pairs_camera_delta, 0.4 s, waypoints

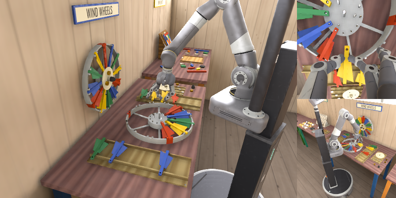R 95 -11 1329, -9 87 48, -95 -22 21, 7, tips 0 -17 175, 30 97 176, 0 14 177, -30 95 176. Base. Camera 1520, 2 -89 -46

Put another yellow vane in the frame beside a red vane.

position x=-4 y=+48 z=-21 grip=-7 thumb thumb_x=+0 thumb_y=+21 thumb_z=-10 index index_x=+0 index_y=+0 index_z=+0 middle middle_x=+0 middle_y=-32 middle_z=-18 ring ring_x=+0 ring_y=+1 ring_z=-1 | base forward=+0 left=+0 turn_left=+0.0
